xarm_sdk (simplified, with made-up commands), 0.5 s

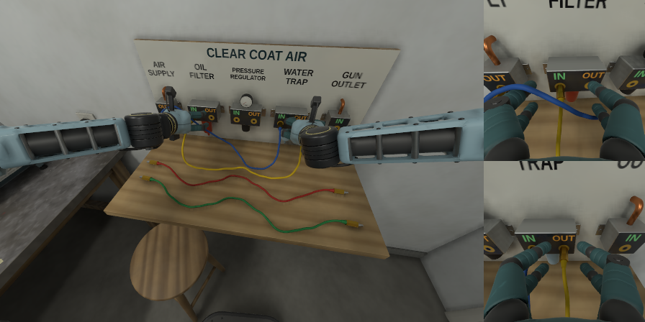R 610 -146 145, 91 -8 -40, -8 -100 0, 36, tips 19 -26 131, 19 26 131, -19 33 130, -19 -33 130. L 640 208 145, 91 -14 -40, -15 -99 0, 73, tips 18 41 131, 19 -48 130, -19 -50 129, -19 52 127. Base. Head 4 45. Camera 134 6 460, 71 5 -71, 7 -100 0
right.set_servo_cartesian([610.5, -146.1, 145.3, -179.9, -66.5, -5.0])
right.set_gripper_position(276)
right.move_thumb(18.6, -26.4, 130.8)
right.move_index(18.6, 26.1, 131.3)
right.move_middle(-18.6, 32.6, 130.0)
right.move_ring(-18.6, -32.6, 129.9)
left.set_servo_cartesian([639.7, 207.9, 145.3, 179.7, -66.4, -8.2])
left.set_gripper_position(556)
left.move_thumb(18.2, 41.5, 131.0)
left.move_index(18.6, -47.7, 130.0)
left.move_middle(-18.6, -49.8, 129.2)
left.move_ring(-18.6, 51.6, 127.4)
base.move(0.0, 0.0, 0.0)
head.move(3.9, 44.9)

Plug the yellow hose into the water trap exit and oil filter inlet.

right.set_servo_cartesian([606.5, -145.9, 147.4, -180.0, -66.3, -5.3])
right.set_gripper_position(281)
right.move_thumb(18.6, -26.6, 130.8)
right.move_index(18.6, 26.6, 131.5)
right.move_middle(-18.6, 26.6, 131.0)
right.move_ring(-18.6, -27.6, 130.9)
left.set_servo_cartesian([635.5, 209.0, 146.5, 179.4, -65.6, -7.9])
left.set_gripper_position(576)
left.move_thumb(18.2, 42.5, 130.9)
left.move_index(18.6, -48.9, 129.9)
left.move_middle(-18.6, -43.8, 131.2)
left.move_ring(-18.6, 42.5, 130.8)
